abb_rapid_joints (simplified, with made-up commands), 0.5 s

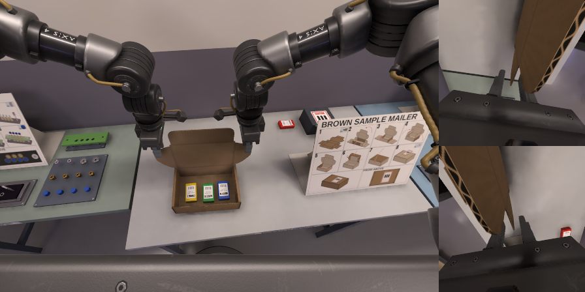R joints 108 6 -120 104 -64 12 -88, 480 -93 195, -2 -9 -100, 100 7 -2, 30. L joints 109 22 -122 115 -65 8 -87, 462 197 194, -3 8 -100, -100 -6 3, 30. Torso joints 852. Base. Head 0 54. Camera 125 0 688, 58 0 -81, 0 -100 0
T_ROB_R: MoveAbsJ [108.3,5.8,-120.1,104.1,-63.8,12.5,-88.4], v10, fine, tool0;
T_ROB_R: g_MoveTo 30.5;
T_ROB_L: MoveAbsJ [109.1,21.7,-122.1,115.5,-65.1,7.6,-86.6], v10, fine, tool0;
T_ROB_L: g_MoveTo 29.7;
Set_torso [852.1];
Set_base [0.0,0.0,0.0];
Set_head [0.0,54.5];

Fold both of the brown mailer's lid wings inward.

T_ROB_R: MoveAbsJ [107.3,5.8,-120.5,104.0,-63.4,11.3,-88.4], v20, fine, tool0;
T_ROB_L: MoveAbsJ [108.0,21.6,-122.4,115.3,-64.8,6.3,-86.7], v20, fine, tool0;
